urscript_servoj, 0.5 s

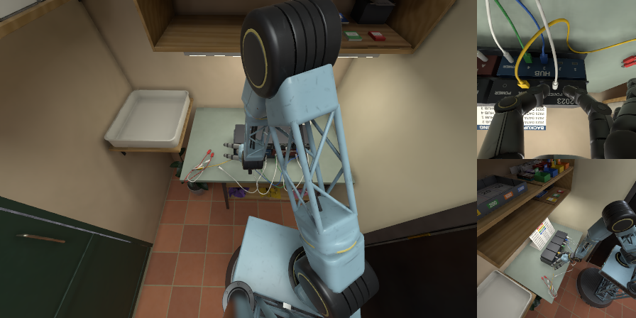R joints -45 37 -5 137 23 -38 -88, 573 335 126, 67 21 -71, -29 96 2, 24, tips 0 -25 176, 30 125 157, 0 23 178, -30 125 157. Torso joints 601. Base. Camera 8 223 900, 53 16 -83, 28 -96 0
servoj([-0.7854, 0.6435, -0.0936, 2.3894, 0.3943, -0.6600, -1.5301])
rq_move(214)
set_thumb([0.000, -0.025, 0.176])
set_index([0.030, 0.125, 0.157])
set_middle([0.000, 0.023, 0.178])
set_ring([-0.030, 0.125, 0.157])
set_torso([0.601])
set_base([0.000, 0.000, 0.0000])

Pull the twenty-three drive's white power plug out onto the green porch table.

servoj([-0.7758, 0.6944, -0.0857, 2.3830, 0.3644, -0.7360, -1.5085])
set_index([0.030, 0.125, 0.156])
set_ring([-0.030, 0.124, 0.157])
set_base([0.000, 0.000, 0.0004])
